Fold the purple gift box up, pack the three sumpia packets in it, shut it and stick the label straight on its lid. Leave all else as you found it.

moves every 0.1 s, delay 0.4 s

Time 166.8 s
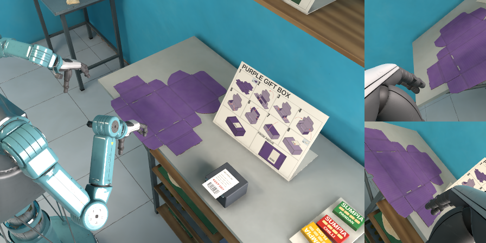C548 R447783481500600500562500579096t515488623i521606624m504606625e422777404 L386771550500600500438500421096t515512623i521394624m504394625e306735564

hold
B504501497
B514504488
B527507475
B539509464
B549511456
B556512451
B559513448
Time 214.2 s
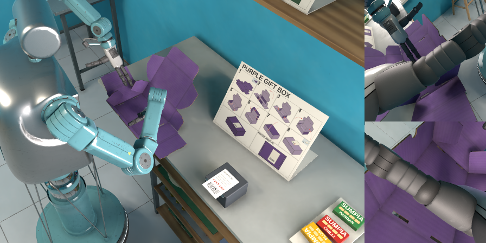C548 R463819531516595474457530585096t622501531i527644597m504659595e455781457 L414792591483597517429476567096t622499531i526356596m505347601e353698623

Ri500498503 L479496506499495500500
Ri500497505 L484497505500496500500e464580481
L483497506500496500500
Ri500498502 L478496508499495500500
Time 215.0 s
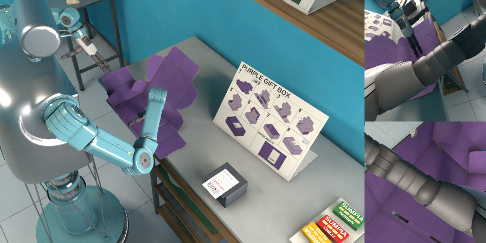C548 R463819531516595474457530585096t622501531i527645595m504659595e454780456 L387785599487599509415484550096t622499531i526356596m505347601e304738614

hold
hold
Ri500499501 L521505495501505502500
L539509489502509503500
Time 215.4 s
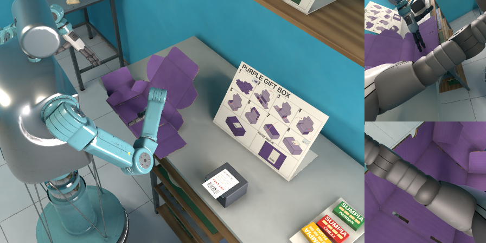C548 R463819531516595474457530585096t622501531i527644596m504659595e454780457 L374782602489599506410487541096t622499531i526356596m505347601e294754599

Ri499499501 L536508491502508503500
Ri499499501 L524506493501506501500
L516504497501504500500e519446522
L516504498501503500500e526427521
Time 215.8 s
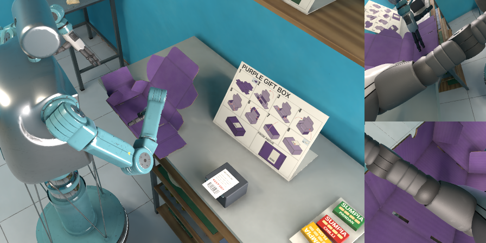C548 R463819531516595474457530585096t622501531i527644597m504659595e454780457 L377783601487599506411486543096t622499531i526356596m505347601e296751602

Ri500500501 L519505495500504501500e538433517
Ri501501500 L528506492500506501500e555446513
L539509489501509501500e573455510
Ri501500500 L546511487502511502500e579468505
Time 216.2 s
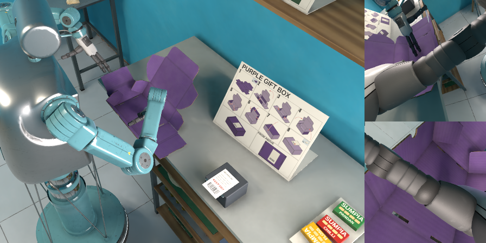C548 R463819531516595474457530585096t622501531i526643597m504659595e455781457 L389785599485598511416481552096t622499531i526356596m505347601e310720620

Ri502503495 L548512485501512503500
Ri502505492 L543516485501510502500
Ri501505492 L536522486501508501500
Ri500504494m502484518 L527530486501505500500
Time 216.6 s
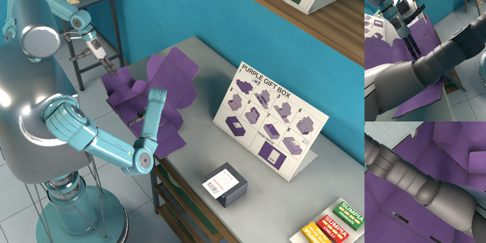C548 R463819531516595474457530585096t622501531i527644597m504659595e455780457 L400788596483598514422478558096t622499531i526356596m505347601e330703624

Ri499501499 L519537485
Ri499499501 L511530489
Ri499499502 L504514495
Ri499497503
